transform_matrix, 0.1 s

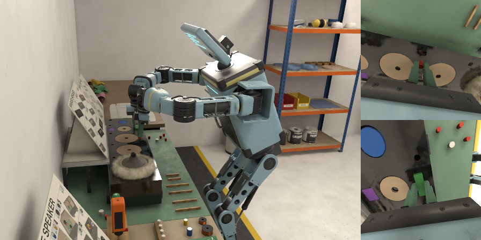R 539 -181 144, -1 0 -100, -100 0 1, 19. L 545 25 178, 15 0 -99, 0 100 0, 12. Base. Camera 731 1609 835, -23 -91 -34, -97 23 3
right matrix: 0.001 -1.000 -0.006 0.539 -1.000 -0.001 0.003 -0.181 -0.003 0.006 -1.000 0.144; gripper: 0.019
left matrix: -0.989 -0.003 0.148 0.545 -0.004 1.000 -0.002 0.025 -0.148 -0.002 -0.989 0.178; gripper: 0.012
base: 0.000 0.000 0.000

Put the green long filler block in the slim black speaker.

right matrix: 0.008 -1.000 0.001 0.539 -1.000 -0.008 0.003 -0.182 -0.003 -0.001 -1.000 0.144; gripper: 0.034
left matrix: -0.989 -0.004 0.148 0.545 -0.004 1.000 -0.002 0.025 -0.148 -0.002 -0.989 0.178; gripper: 0.000
